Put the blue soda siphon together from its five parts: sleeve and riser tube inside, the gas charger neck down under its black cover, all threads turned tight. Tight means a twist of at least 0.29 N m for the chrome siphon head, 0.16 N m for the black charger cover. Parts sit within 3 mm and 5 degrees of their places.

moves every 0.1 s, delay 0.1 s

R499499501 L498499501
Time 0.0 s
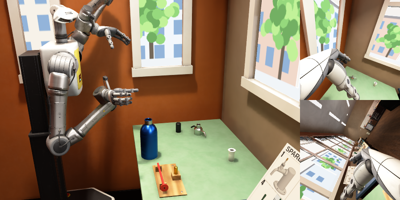C519 R474598565596483480480500402104t509490633i525612635m507613635r489613631e377662565 L455550643561567458435513425104t509510633i525388635m507387635r489387631e429483716

R499496501e501498500 L498497501
R498490500e501491500 L499490501e501491501
R498482500e501483500 L499482500e500484501
R498475500e503480502 L498475500e499479502
R499472501e505479503 L498472501e499478504
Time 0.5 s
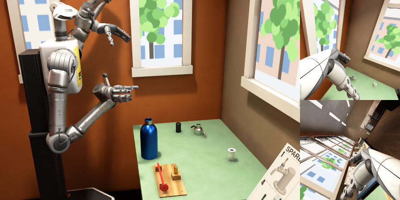C519 R474591565596483480480500402104t509490633i525612635m507613635r489613631e378657566 L455543643561568458435513425104t509510633i525388635m507387635r489387631e429477716

R499474501e503478502 L499474501e500478503
R499477501e501478500 L499477501e501478501
R499480500e498478499 L499481500e502479498
R499486500e495479497 L498487500e504482496
L498494500
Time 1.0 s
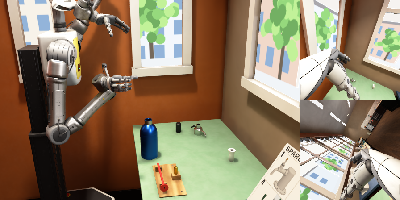C519 R474581565596483480480500402104t509490633i525612635m507613635r489613631e378648566 L456532643561568458435513425104t509510633i525388635m507387635r489387631e429468717

hold
hold
hold
hold
L498499501t500501500i500499500
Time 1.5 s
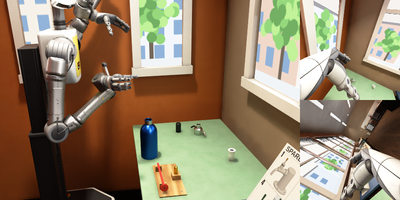C519 R475580565596483480480500402104t509490633i525612635m507613635r489613631e377645565 L456532643561568458435513425104t509510633i525388635m507387635r489387631e430466716

Lt499506498i500492497m500496498r500499499
Lt498516492i500481489m500486492r500491495
Lt497524486i500474481m500478485r500485490
Lt498523484i500480483m500479484r500477484
Lm500483484r500479483
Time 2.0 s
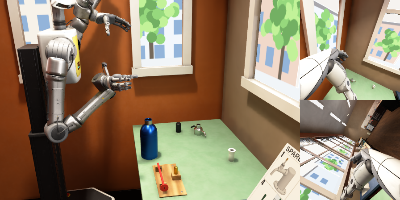C519 R474580565596483480480500402104t509490633i525612635m507613635r489613631e377645565 L455532643561568458435513425104t507526626i525367622m507371625r489376624e430466716

Li500494493
Lm500495495r500493493
Lt500501499r500497497
hold
Ri498500500m499486499r500495501
Ri495500500m498458489r499471498
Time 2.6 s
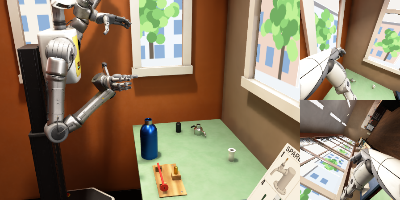C519 R474580565596483480480500402104t509490633i525612635m507613635r489613631e377645565 L455532643561568458435513425104t506539615i525358612m507358612r488357609e430466716

Ri493500500m499440463r499437474
Ri494500499m501452449r501438447
Rm502477458r505465447
Rm501495480r503493468
Rm501499494r499498490
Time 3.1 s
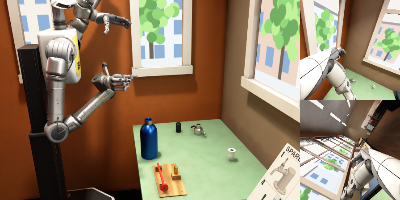C519 R474580565596483480480500402072t509490633i517609635m506548586r490544585e377645565 L455532643561568458435513425104t506539615i525358612m507358612r488357608e430466716

Rr500499495
Rm500500499 B500498502
B499492509
B497482520
B496471532
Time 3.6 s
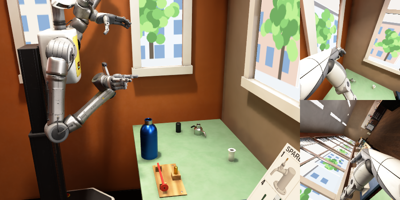C519 R476580565597483481481500402071t509490633i517608636m507547580r489543572e379645562 L455532644562567459436513424104t506539615i525358612m507358612r488357608e428466714

B495460544
B495451554
B494444561
B494438567
B494435572
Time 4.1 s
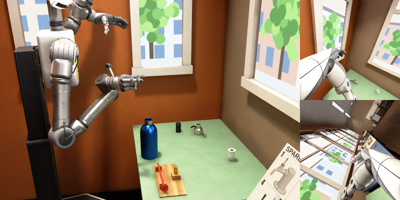C519 R487580563598483497497500400071t509490633i517608636m507547580r490543572e392645546 L455532637567567469449513415104t506539615i525358612m507358612r488357608e417466704

B495433574
B494433573
B494436570
B494441566
B495447559
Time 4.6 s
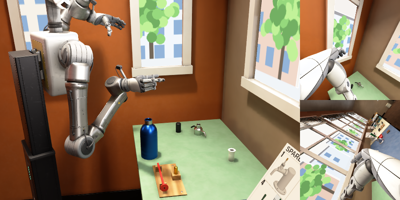C519 R509580564595483524525500403071t509490633i517608636m507547580r490543572e425645520 L458532626573568490475513404104t506539615i525358612m507358612r488357608e401466678

B495454550
B496464540
B497474529
B498485516
hold
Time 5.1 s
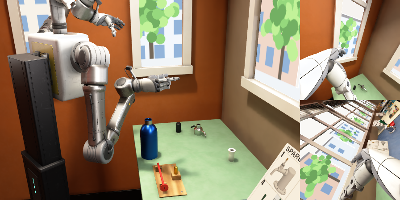C519 R521580567591483539539500408071t509490633i517608636m507547580r490543572e441645512 L461532621574568501489513401104t506539615i525358612m507358612r488357608e397466666

hold
hold
hold
hold
hold
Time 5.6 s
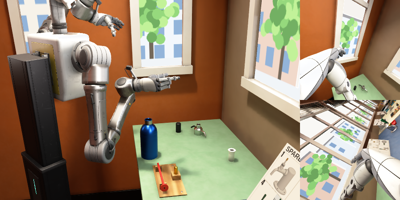C519 R520580568591483539539500408071t509490633i517608636m507547580r490543572e441645512 L460532621574567501490513401104t506539615i525358612m507358612r488357608e397466665

hold
hold
hold
L498500501
L499504501497498502500
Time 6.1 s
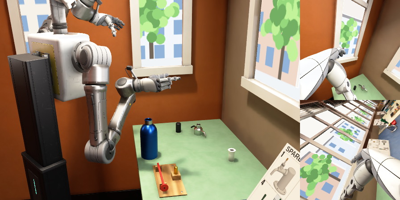C519 R521580567591483539539500408071t509490633i517608636m507547580r490543572e441645512 L460532621574568501490513401104t506539615i525358612m507358612r488357608e397466665

L499513503491493505500
L500524505484487508500e513513510
L500534507478481512500e518519514
L499542506472475515500e522527519
L496549503468467518500e526535523
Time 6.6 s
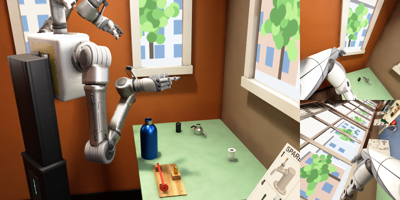C519 R521580567591483539539500408071t509490633i517608636m507547580r490543572e441644512 L460544623564576497511487402104t506539615i525358612m507358612r489357608e405474671

L494553499465459521500e528543525
L494553493463452524500e528552528
L497552487464444528500e528560529
L501550483466438533500e527568528
L509547480470433538500e523575527
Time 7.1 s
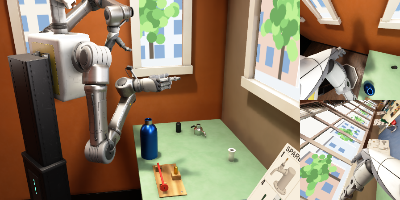C519 R521580567591483539539500408071t509490633i517608636m507547580r490543572e441645512 L458569620540591487580459456104t506539615i525358612m507358612r489357608e416494682

L518545481474431542500e518581524
L528546484478430547500e511584521
L537550490482431552500e506587516
Re501500501 L544555498485435556500e501588511
L548563507486439558500e495587506
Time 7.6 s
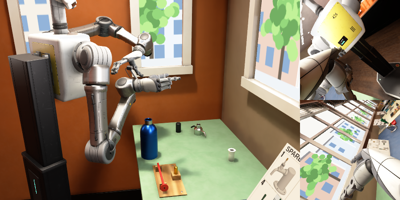C519 R521580567591483539539500408071t509490633i517608636m507547580r490543572e441645512 L467593611491593465563533571104t506539615i525358612m507358612r488357608e425534692

L547570515487444557500e490582501
L541577522488450555500e486577497
L533580526488456552500e483570493
L524580527489461547500e482562491
L516575527490466541500e481553490
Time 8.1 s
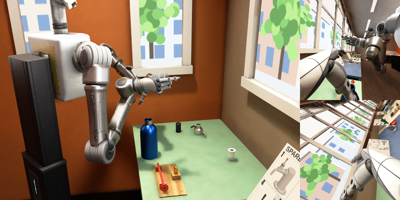C519 R521580567591483539539500408071t509490633i517608636m507547580r490543572e441645512 L489628618465550421436549559104t506539615i525358612m507358612r489357608e421574692

L509568525491471535500e482544490
L504556521493477527500e486534490
L501543516495483520500e490525492
L499528511497489513500e493516494
L499514505499494506500e496508497
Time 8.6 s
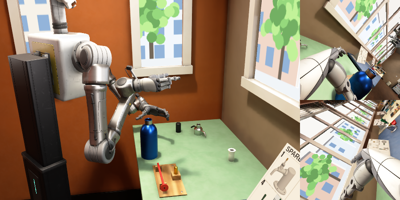C519 R521580567591483539539500408071t509490633i517608636m507547580r490543572e441645512 L495661630488518402401503513104t506539615i525358612m507358612r489357608e412597686

L499503501
hold
hold
hold
hold
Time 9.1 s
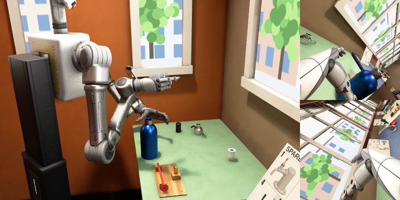C519 R521580567591483539539500408071t509490633i517608636m507547580r490543572e441644512 L495663631491518402400500509104t506539615i525358612m507358612r489357608e412597686

L498498500
hold
L498498499
L499498499
hold
hold
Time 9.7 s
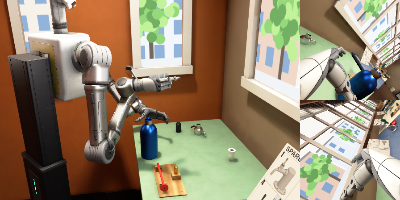C519 R521580567591483539539500408071t509490633i517608636m507547580r490543572e441644512 L495662631491518402400500509104t506539615i525358612m507358612r489357608e412597686

R509510500499499501500t501505501i499500500e513499491
R520521501498498503500t501509501i499496500e517497484
R530531500495497506500t502511501i500493500e516495481
R534536500493495510500t502511500i500491499e512493481
R536539500491493513500t502510499i500491499e514493481
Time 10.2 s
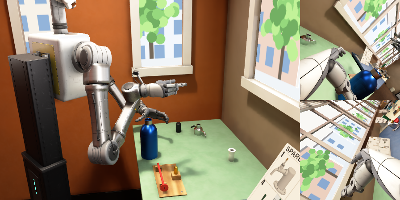C519 R530590568590490543543498410058t510500634i516601636m507547580r490543572e446643506 L495662631491518402400500509104t506539615i525358612m507358612r489357608e412597687

R537540501490493514500t502509500i500491500e516493483
R537540500490493514500t501504500i500495500e518492484
R537541500490493514500t501504500i500495500e520491485
R536542499490493514500e522491486
R535542499490493514500t501514499i501486499m500500498r500501498e524491488
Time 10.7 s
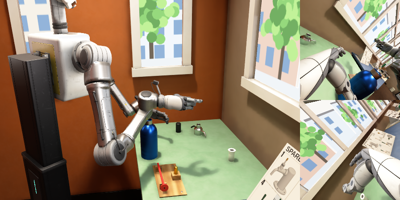C519 R552615569582521554556494417041t512511634i516590635m507547580r490543572e456638495 L495662631491518402400500509104t506539615i525358612m507358612r489357608e412597686

R535542499489492514500t500501500i500499500m500499500r500501500e525490489
R535543499489492514500t500504500i500495500m500499500r500500499e527489491
R533544498490493514500t499495500i499506500m500500501r500500501e528489492
R532545497490493514500e529488494
R531545497490493514500i500504500e530488496
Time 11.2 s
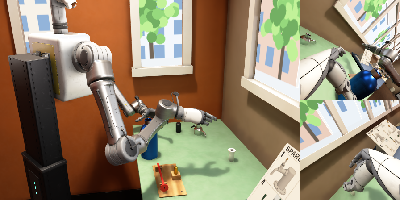C519 R570639569566548557568494426037t513514634i516587635m507547580r489544571e469632490 L495662631491518402400500509104t506539615i525358612m507358612r489357608e412597687

R530546498489493514500e532488500
R529547501489492514500e533489505
R528547504490492514500e533490510
R526547507492494511500e529494517
R522545509494496508500e523499523
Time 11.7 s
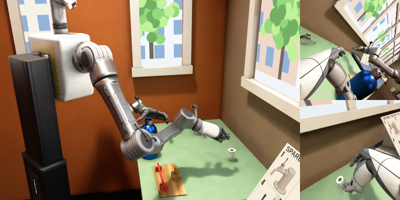C519 R583662570548569554576498435038t512513634i516589635m507547580r489544572e481628491 L495662631491518402400500509104t506539615i525358612m507358612r489357608e412597687

R516539510496498505500e515503525
R510530510
R504516507
R500505503
hold
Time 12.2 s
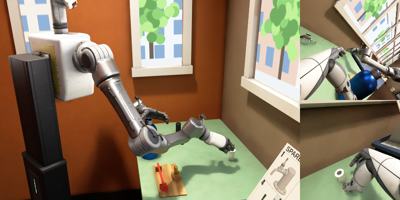C519 R590678574542574552578500437038t512513634i516589635m507547580r489544572e488629501 L495662631491518402400500509104t506539615i525358612m507358612r489357608e411597687

hold
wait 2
R498498501
R498497501
R498497500
hold
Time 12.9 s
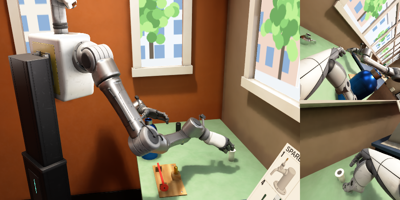C519 R590678574542574552578500438038t512513634i516589635m507547580r489544572e488629501 L495662631491518402400500509104t506539615i525358612m507358612r489357608e412597687

hold
hold
R507504503t500501500 L495504487t500498502i500503504m500503504r500504504
R515510506t500509500i500491500m500500499r500500499 L492510473t501494504i500507507m500507507r500508507
R519514510t500501500i500499500m500500501r500499500 L491512459t501492508i500510509m500510509r500510509
R518516511t500505500i500494500m500500499 L492510455499500500500t501488509i500511509m500511509r500511509
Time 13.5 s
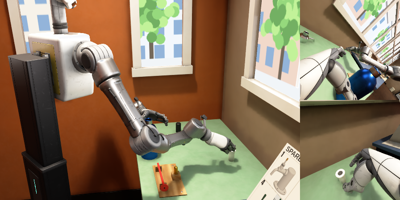C519 R594681576542574552578500438032t513517634i516584635m507547580r489544571e490630507 L494665623491518402400500510104t506536617i525362617m507362617r489362613e411600685

R514514510t500498500i500502500m500500501 L493507456t501489508i500511509m500511509r500511509
R510512509500499500500 L493506462500500500500t501489505i500511508m500511508r500511509
R506508507r500501500e509498514 L495504472t501491504i500505504m500505504r500504504
R504506505 L496503480i500505503m500505503r500505503
R503505504 L497502485t500499500i500501500m500501500
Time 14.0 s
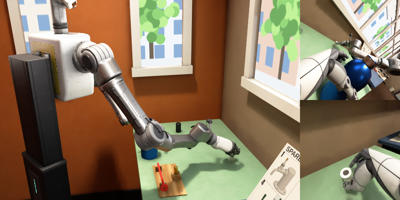C519 R600688580541574553579500438034t513516634i516585635m507547581r489543572e494630515 L491669605490517402400500510104t507521628i525376628m506376629r489376625e410606680

R503505504 L497501488t498498501i500509504m500506502
R501502503 L497500493t500504497i500502501m500501501
Lt500501498
Lt500503497
Lt500499500i500498499
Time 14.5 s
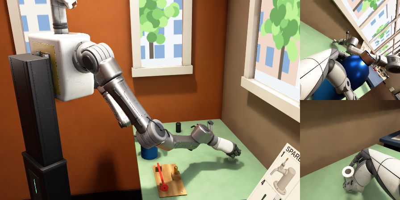C519 R602690582541574553579500438034t513516634i516585635m507547581r489544572e495630518 L491670600490517402400500510104t508520627i525381630m506379631r489379626e409608679

Lt500488504i500505502m500504501
Lt500499501i500499500m500500501
Lt500495502i500501501m500502501
L499499501t499505499i500497500m500498500
Li500499500m500499499
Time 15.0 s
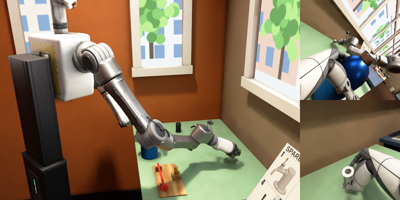C519 R602690582541574553579500438034t513516634i516585635m507547581r489544572e495630518 L491670600491517402400500510104t508516629i525381630m506380632r489379626e409608679

hold
Lt500501499
hold
Rt501503500i500497500 Lt501495502i500505502m500503502r500503502
Rt501507500i500493500 L499499501t501492504i500508504m500507504r500506504
Rt502510500i500490500 Lt501490505i500511504m500510504r500509505
Rt502510500i500489500 Lt501491504i500511503m500511503r500511503
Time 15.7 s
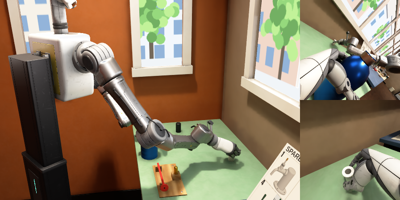C519 R602690582541574553579500438027t514520634i516581635m507547581r489544572e495630518 L491670601491517402400500510104t508513631i525385633m506384633r489383629e410608679

Rt502509500i500495500 Lt501493502i500509501m500511501r500511501
Rt501503501i500495500 Lt501494501i500507501m500510501r500511500
Rt500501501i500496500 Lt501495500i500506500m500505500r500505500
Rt500498500i500499500 Lt500501500m500504500r500501500
Rt501512497i502488497m500500498r500500498 Lt499489503i500511501m500507500r500502500
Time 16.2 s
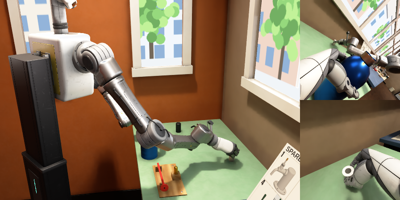C519 R602690582541574553579500438015t515528635i517572636m507547581r489544572e495630518 L491670600491517402400500510092t510505634i525397635m506396635r489396631e410608679

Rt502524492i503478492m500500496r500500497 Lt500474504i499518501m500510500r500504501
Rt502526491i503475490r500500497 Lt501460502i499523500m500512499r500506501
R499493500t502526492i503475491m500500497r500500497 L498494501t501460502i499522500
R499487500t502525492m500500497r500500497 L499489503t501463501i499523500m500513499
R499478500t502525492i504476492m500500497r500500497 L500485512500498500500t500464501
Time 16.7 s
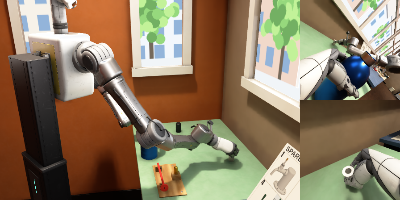C519 R602689582541574553579500438012t515530634i516570635m507547576r489544568e495629517 L491669601491517402400500510090t510503635i525398635m506397635r489396631e409607680

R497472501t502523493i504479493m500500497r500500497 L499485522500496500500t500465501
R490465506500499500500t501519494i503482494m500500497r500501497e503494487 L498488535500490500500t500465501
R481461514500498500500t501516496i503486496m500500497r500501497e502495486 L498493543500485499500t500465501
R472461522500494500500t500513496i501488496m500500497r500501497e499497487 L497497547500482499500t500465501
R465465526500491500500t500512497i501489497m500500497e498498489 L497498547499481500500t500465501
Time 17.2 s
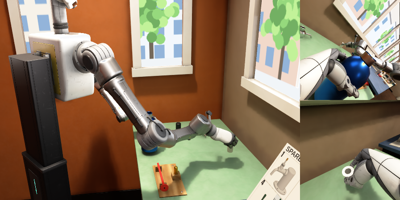C519 R597673586540574554580500440012t515530634i517570635m507547572r489545563e495628510 L492664617507518402400500493089t510503635i525398635m506397635r489396631e395607689

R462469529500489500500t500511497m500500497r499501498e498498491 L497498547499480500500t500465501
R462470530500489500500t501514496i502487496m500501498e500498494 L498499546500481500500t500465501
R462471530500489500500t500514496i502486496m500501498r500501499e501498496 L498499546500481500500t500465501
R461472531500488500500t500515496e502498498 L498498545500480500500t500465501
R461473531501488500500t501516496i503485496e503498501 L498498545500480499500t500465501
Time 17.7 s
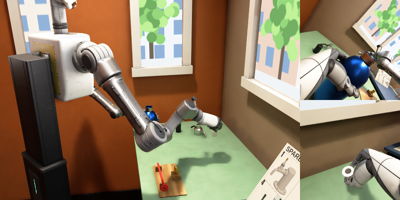C519 R578658600530575560589500455013t515530634i516570635m507548568r489546560e494627506 L492664641539518410408499460089t510503635i525398635m506398635r489397631e372615689

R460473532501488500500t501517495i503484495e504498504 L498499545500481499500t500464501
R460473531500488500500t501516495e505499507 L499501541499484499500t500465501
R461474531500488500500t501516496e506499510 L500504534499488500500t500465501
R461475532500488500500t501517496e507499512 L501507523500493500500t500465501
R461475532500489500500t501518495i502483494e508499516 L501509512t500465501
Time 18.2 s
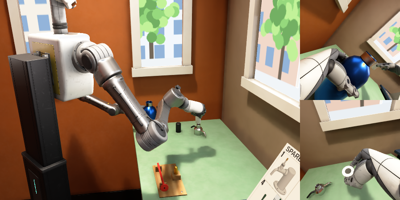C519 R557644616517574565597499475013t515530634i517570635m507548567r489546560e496626509 L492666663562517423422499437089t510503635i525398635m506397635r489397631e363622683

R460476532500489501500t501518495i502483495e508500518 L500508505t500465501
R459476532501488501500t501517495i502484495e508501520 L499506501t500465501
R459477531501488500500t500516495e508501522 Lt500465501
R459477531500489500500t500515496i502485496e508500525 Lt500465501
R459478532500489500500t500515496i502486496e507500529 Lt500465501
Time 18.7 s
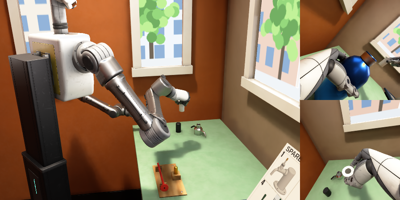C519 R536633633504574567600500494013t515530634i517570635m507548567r489546560e499627519 L493670665563517424423500436089t510503635i525398635m507398635r489397631e364622683

R459480532500488500500t500515496e506500530 Lt500465501
R458484532500488500500t500514496e504501531 Lt500465501
R457485532500488501500t500513496i502487496e502501533 Lt499465501
R457490532500489501500t500513497e499502534 Lt499465501
R456494532500490500500t500513496e496502533 Lt499465501
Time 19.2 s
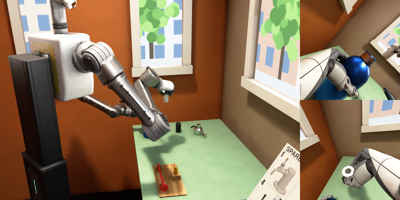C519 R513624649491575566599500514013t515530634i517570635m507548567r489546560e500628536 L493670665563517424423500436089t510503635i525398635m507398635r489397631e364622683

R459501530500493500500t500517495i502485495e491504531 Lt499465501
R464506526500496500500t500518495i502484495e487506527 Lt499465501
R472510518t501519495i503482495e487507518 Lt499465501
R482512511501499500500t500520494i503481494e490506509 Lt499465501
R490512505t500520494 Lt499465501
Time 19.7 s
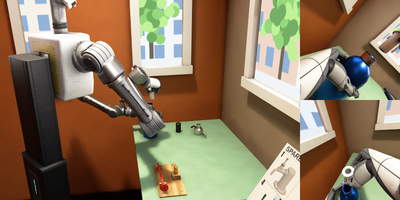C519 R495627662485575565597500523013t515530634i517570635m507548567r489546560e494631547 L493670665563517424423500436089t510503635i525398635m507398635r489397631e364622683

R496511501t500518495i502483494 Lt499465501
R498506499t500516496i503484495 Lt499465501
R499502499t500515496i503485496 Lt499465501
Rt500515496i503486496 Lt499465501
Rt500515496i502487496 Lt499465501
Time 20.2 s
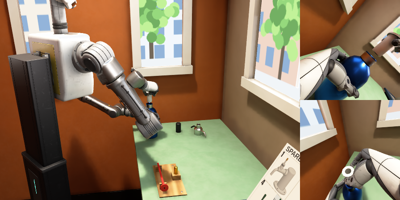C519 R493631664485574565597500523013t515530634i517570635m507548567r489546560e492632547 L492670665563517424423500436089t510503635i525398635m507398635r489397631e364622683

Rt500514496 Lt499465501
Rt500514496 Lt499465501
R500499498t500515496i501486496 Lt499465501
R501499497t500516496i501485496 Lt499465501
Rt500517495i502484495 Lt499465501
